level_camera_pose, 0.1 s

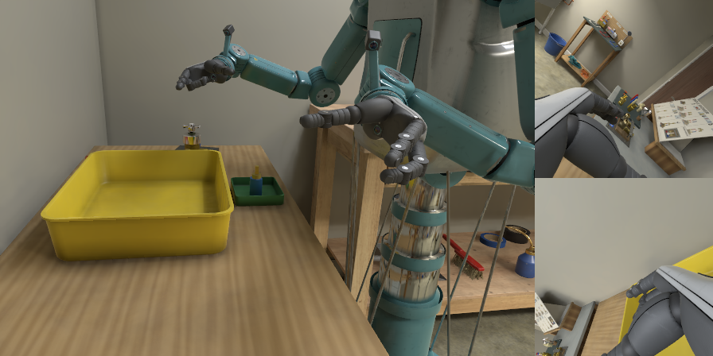R -134 96 926, 28 7 -96, -92 29 -25, 72, tips 15 -12 123, 16 105 124, 6 44 76. L 89 101 421, -79 10 -61, -62 -18 77, 96, tips 15 12 123, 21 -106 124, 4 -106 125. Base. Camera 390, 1 33 95, 100 -4 0
R466524482528507404408529475072t500500500i500500500m500500500 L522525355421510439438482577096t500500500i500500500m500500500 B500500500

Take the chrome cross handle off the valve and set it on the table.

R466524482528507404408530475072m500500499
